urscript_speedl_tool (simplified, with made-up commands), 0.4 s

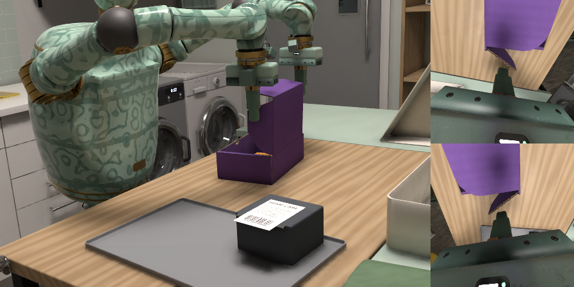R 73 275 1225, 1 100 2, 92 0 -38, 0. L 224 274 1499, -2 100 -2, -81 0 58, 0. Base. Camera 459, -2 26 96, 100 6 0

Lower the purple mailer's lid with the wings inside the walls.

right: speedl(in_tool([0.003, 0.034, -0.003, -0.02, -0.01, -0.16]), a=5)
right: rq_move(255)
left: speedl(in_tool([0.002, -0.033, -0.002, 0.00, -0.01, 0.16]), a=5)
left: rq_move(254)
set_base([0.000, 0.000, 0.000])
